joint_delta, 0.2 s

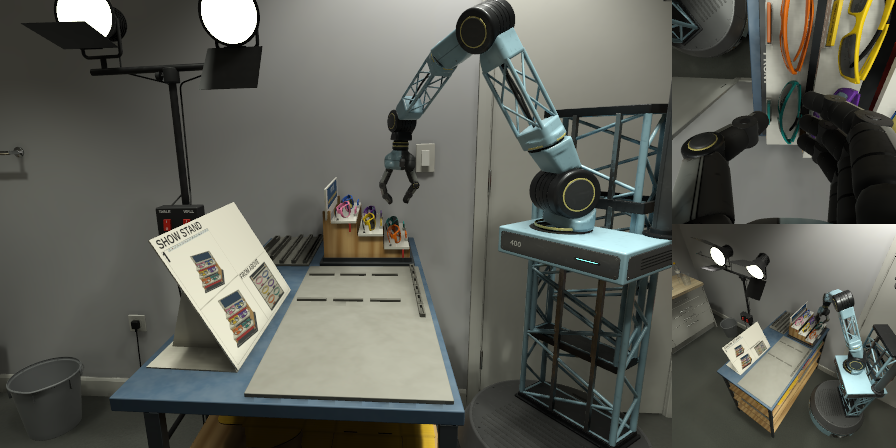R joints 24 25 -61 115 30 54 -65, 227 -538 200, 4 -4 -100, 81 -58 5, 37, tips 0 -31 176, 30 29 178, 0 29 178, -30 30 178. Torso joints 443. Base. Camera 1189 709 452, -47 -85 -22, -87 49 -3

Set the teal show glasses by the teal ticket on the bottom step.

R422467465523468502556521t500488500i500511500m500511500r500511500 B500500500
